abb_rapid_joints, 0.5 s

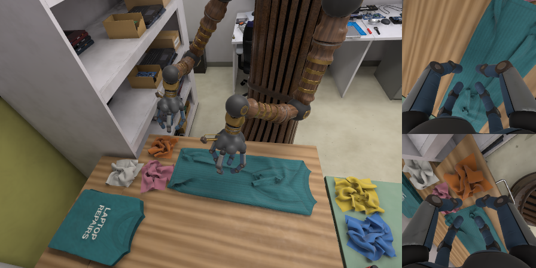R joints 83 32 -100 125 25 -98 -101, 577 -260 937, 32 1 -95, -65 73 -21, 50, tips 0 -35 179, 35 0 179, 0 34 179, -34 0 179. L joints 6 7 -23 120 -6 -109 113, 604 132 953, 32 4 -95, 15 -99 1, 50, tips 0 35 179, 35 0 179, 0 -34 179, -35 0 179. Torso joints 474. Base. Camera 971 430 1699, -44 -51 -74, -66 74 -11
T_ROB_R: MoveAbsJ [82.9,32.5,-100.4,125.0,24.8,-97.8,-100.6], vmax, fine, tool0;
T_ROB_R: g_MoveTo 49.8;
T_ROB_R: Set_thumb [0.0,-34.9,178.8];
T_ROB_R: Set_index [34.8,0.0,179.1];
T_ROB_R: Set_middle [-0.2,34.5,179.0];
T_ROB_R: Set_ring [-34.1,-0.4,178.6];
T_ROB_L: MoveAbsJ [6.3,6.5,-23.3,120.2,-5.6,-108.6,113.5], vmax, fine, tool0;
T_ROB_L: g_MoveTo 49.7;
T_ROB_L: Set_thumb [0.0,34.8,179.0];
T_ROB_L: Set_index [34.6,-0.2,178.9];
T_ROB_L: Set_middle [0.1,-34.4,179.1];
T_ROB_L: Set_ring [-34.6,0.1,179.1];
Set_torso [473.6];
Set_base [0.0,0.0,0.0];

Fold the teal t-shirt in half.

T_ROB_R: MoveAbsJ [71.7,28.6,-92.9,120.3,24.2,-105.4,-93.9], vmax, fine, tool0;
T_ROB_R: g_MoveTo 50.0;
T_ROB_R: Set_thumb [0.0,-34.7,178.8];
T_ROB_R: Set_index [34.9,0.0,179.0];
T_ROB_R: Set_middle [-0.2,34.6,178.9];
T_ROB_R: Set_ring [-34.2,-0.4,178.6];
T_ROB_L: MoveAbsJ [1.6,18.7,-22.9,103.6,1.9,-110.1,121.1], vmax, fine, tool0;
T_ROB_L: g_MoveTo 49.8;
T_ROB_L: Set_thumb [0.0,34.4,179.0];
T_ROB_L: Set_middle [0.1,-34.6,179.0];
T_ROB_L: Set_ring [-34.2,0.2,179.0];
Set_torso [472.5];
Set_base [0.0,-0.1,0.0];
